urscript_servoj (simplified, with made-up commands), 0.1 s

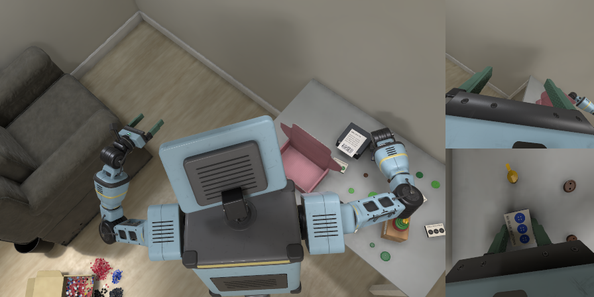R joints 30 67 -37 80 59 -75 -63, 360 -600 14, -7 -20 -98, -95 32 0, 47. L joints 20 54 21 125 -94 58 10, 461 342 431, 78 -58 -25, -48 -80 35, 110. Torso joints 500. Base. Camera -181 -107 1689, 36 13 -92, -5 -99 -15
right: servoj([0.5226, 1.1683, -0.6462, 1.3921, 1.0234, -1.3148, -1.1070])
right: rq_move(146)
left: servoj([0.3534, 0.9498, 0.3597, 2.1784, -1.6333, 1.0159, 0.1788])
left: rq_move(0)
set_torso([0.500])
set_base([0.000, 0.000, 0.0000])

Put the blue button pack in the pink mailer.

right: servoj([0.5290, 1.2312, -0.6248, 1.5028, 1.0492, -1.3711, -1.0792])
right: rq_move(160)
left: servoj([0.3508, 0.9491, 0.3647, 2.1787, -1.6306, 1.0171, 0.1767])
set_base([0.000, 0.000, -0.0001])
